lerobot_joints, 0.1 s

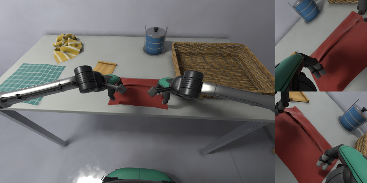R joints 68 51 -83 124 -146 68 -116, 445 -86 45, 0 0 -100, 97 26 0, 36, tips 15 21 124, 24 72 125, 6 72 126, -10 40 66, -21 39 59. L joints 60 57 -74 124 36 -66 57, 453 124 44, 0 0 -100, -96 26 0, 36, tips 15 -21 125, 24 -72 126, 7 -73 126, -10 -40 66, -22 -39 59. Torso joints 263. Base. Head 3 46. Camera 125 4 490, 62 4 -79, 5 -100 -1
{"right_j1.pos": 67.6, "right_j2.pos": 51.4, "right_j3.pos": -82.9, "right_j4.pos": 124.0, "right_j5.pos": -145.7, "right_j6.pos": 68.3, "right_j7.pos": -115.8, "right_grip.pos": 37, "right_thumb_x.pos": 14.9, "right_thumb_y.pos": 21.5, "right_thumb_z.pos": 124.1, "right_index_x.pos": 23.7, "right_index_y.pos": 72.1, "right_index_z.pos": 125.3, "right_middle_x.pos": 6.3, "right_middle_y.pos": 72.5, "right_middle_z.pos": 125.5, "right_ring_x.pos": -9.7, "right_ring_y.pos": 40.1, "right_ring_z.pos": 66.0, "right_little_x.pos": -21.0, "right_little_y.pos": 39.5, "right_little_z.pos": 59.1, "left_j1.pos": 60.2, "left_j2.pos": 56.9, "left_j3.pos": -74.5, "left_j4.pos": 124.2, "left_j5.pos": 35.5, "left_j6.pos": -65.7, "left_j7.pos": 56.9, "left_grip.pos": 37, "left_thumb_x.pos": 15.0, "left_thumb_y.pos": -21.4, "left_thumb_z.pos": 124.5, "left_index_x.pos": 23.8, "left_index_y.pos": -72.0, "left_index_z.pos": 125.6, "left_middle_x.pos": 6.5, "left_middle_y.pos": -72.6, "left_middle_z.pos": 125.6, "left_ring_x.pos": -9.9, "left_ring_y.pos": -40.0, "left_ring_z.pos": 65.9, "left_little_x.pos": -21.7, "left_little_y.pos": -39.4, "left_little_z.pos": 59.3, "t1.pos": 263.2, "forward.pos": 0.0, "left.pos": 0.0, "turn_left.pos": 0.0, "pan.pos": 3.0, "tilt.pos": 45.9}

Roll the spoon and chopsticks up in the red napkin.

{"right_j1.pos": 65.8, "right_j2.pos": 50.7, "right_j3.pos": -84.1, "right_j4.pos": 123.1, "right_j5.pos": -148.6, "right_j6.pos": 67.2, "right_j7.pos": -114.6, "right_grip.pos": 37, "right_thumb_x.pos": 14.9, "right_thumb_y.pos": 21.3, "right_thumb_z.pos": 124.2, "right_index_x.pos": 23.6, "right_index_y.pos": 72.1, "right_index_z.pos": 124.8, "right_middle_x.pos": 6.3, "right_middle_y.pos": 72.8, "right_middle_z.pos": 125.4, "right_ring_x.pos": -9.7, "right_ring_y.pos": 40.1, "right_ring_z.pos": 66.2, "right_little_x.pos": -21.5, "right_little_y.pos": 39.5, "right_little_z.pos": 58.3, "left_j1.pos": 58.5, "left_j2.pos": 56.5, "left_j3.pos": -75.4, "left_j4.pos": 123.0, "left_j5.pos": 33.2, "left_j6.pos": -64.6, "left_j7.pos": 57.3, "left_grip.pos": 38, "left_thumb_x.pos": 14.9, "left_thumb_y.pos": -20.9, "left_thumb_z.pos": 124.4, "left_index_x.pos": 23.6, "left_index_y.pos": -72.7, "left_index_z.pos": 125.7, "left_middle_x.pos": 6.0, "left_middle_y.pos": -72.6, "left_middle_z.pos": 125.2, "left_ring_x.pos": -9.9, "left_ring_y.pos": -39.9, "left_ring_z.pos": 65.9, "left_little_x.pos": -21.3, "left_little_y.pos": -39.7, "left_little_z.pos": 58.6, "t1.pos": 263.2, "forward.pos": 0.1, "left.pos": 0.0, "turn_left.pos": 0.0, "pan.pos": 3.1, "tilt.pos": 45.9}
